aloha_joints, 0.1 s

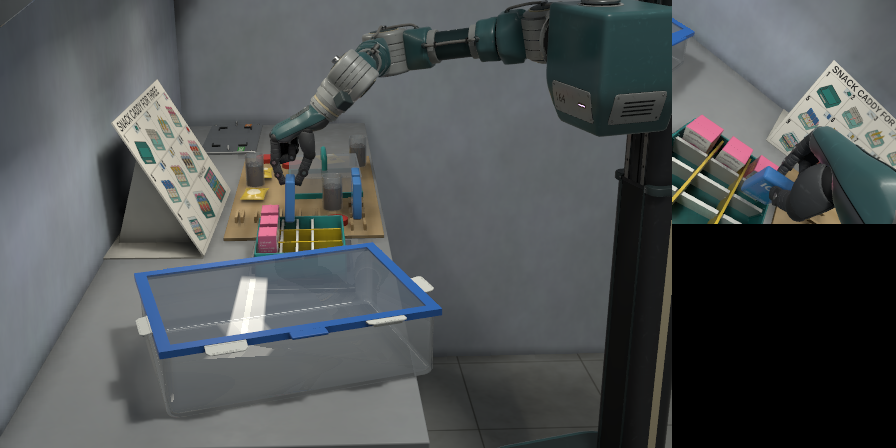R joints 78 42 -82 106 40 -84 80, 605 -119 154, 8 -3 -100, 96 -26 9, 6, tips 15 31 124, 16 59 125, 7 45 63, -10 42 56, -22 42 51. Torso joints 684. Base. Camera 976 1500 644, -26 -91 -33, -96 28 -2
[1.362, 0.727, -1.435, 1.850, 0.698, -1.470, 1.393, 0.06, 0.015, 0.031, 0.124, 0.016, 0.059, 0.125, 0.007, 0.045, 0.063, -0.010, 0.042, 0.056, -0.022, 0.042, 0.051, 0.684, 0.000, 0.000, 0.000]

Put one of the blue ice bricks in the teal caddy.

[1.354, 0.710, -1.434, 1.806, 0.725, -1.467, 1.371, 0.00, 0.016, 0.044, 0.120, 0.018, 0.047, 0.121, 0.007, 0.045, 0.063, -0.010, 0.041, 0.057, -0.021, 0.041, 0.051, 0.684, 0.000, 0.000, 0.000]
